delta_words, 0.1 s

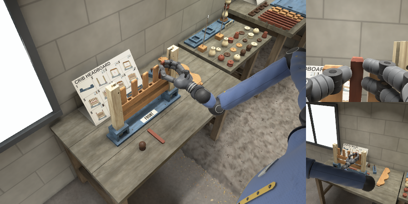R 69 851 1037, -70 -13 70, 71 1 70, 15, tips 0 -19 176, 15 18 177, -15 18 177. Base. Camera 1889, 1 74 68, 100 -1 0

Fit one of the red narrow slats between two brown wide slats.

R left 1 down 5 away 2 tipnear 1 tipright 1 close 14t500512495i500491497m500491497 B500500500
